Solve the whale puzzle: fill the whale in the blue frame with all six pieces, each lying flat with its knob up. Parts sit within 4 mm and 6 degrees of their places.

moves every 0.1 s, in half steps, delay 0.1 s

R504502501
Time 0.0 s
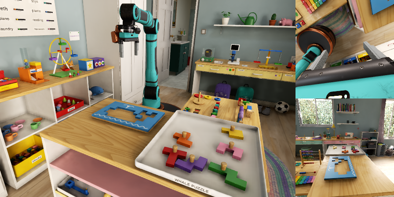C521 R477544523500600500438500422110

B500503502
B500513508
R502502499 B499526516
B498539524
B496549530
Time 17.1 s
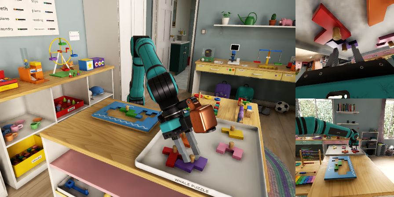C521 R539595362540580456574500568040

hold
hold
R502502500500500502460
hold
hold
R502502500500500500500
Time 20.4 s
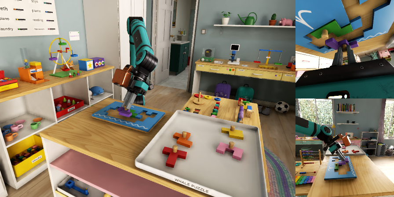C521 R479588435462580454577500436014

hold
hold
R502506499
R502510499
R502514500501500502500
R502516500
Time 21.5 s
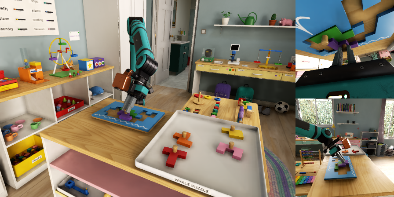C521 R479592435461580455577501436014

R502516499
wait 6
R502504500
hold
hold
R502504500500500500526
hold
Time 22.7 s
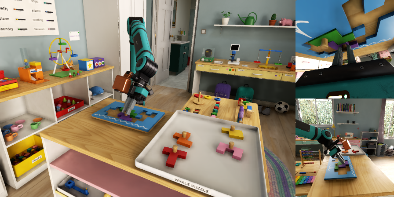C521 R479594435461580454577501436014

hold
R502502499
R504492501
R505474503
R522450503500496500500
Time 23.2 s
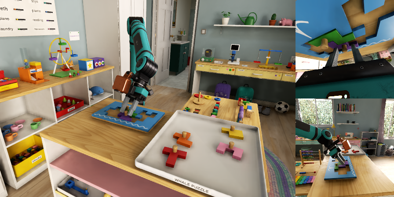C521 R479594435461580455577501436040

R549428500500488500500
R587426490500472500500
R625438477500450500500
R653462465500432498500
R667482458500420498500
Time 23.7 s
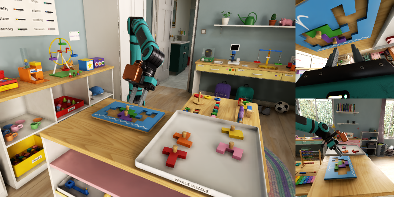C521 R493582434469580449586501450040

R671494455502414499500
R673500455500412498500
R673502457500412498500
R674504460500412498500
R674504460500410498500
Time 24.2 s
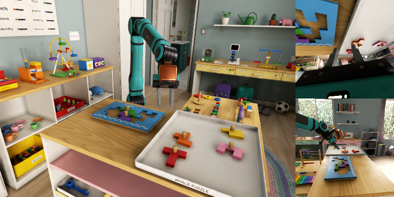C521 R526580426501581442600501504040

R674504462500410498500
R674504462500410498500
R671506463500412498500
R667510464500416498500
R659516464500426498500
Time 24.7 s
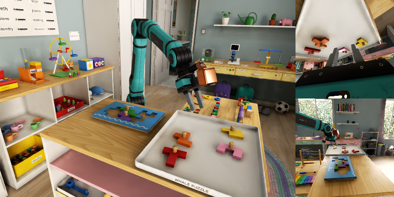C521 R559580419533582453580501559040

R638524465500442498500
R614530470500462498500
R582532475
R552528482
R530522489
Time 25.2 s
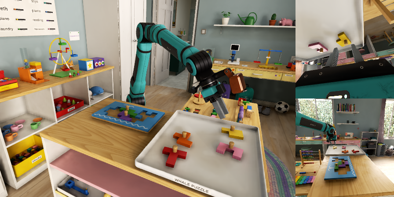C521 R582585413546582467558501582040

hold
hold
hold
hold
R510516494
R517528490
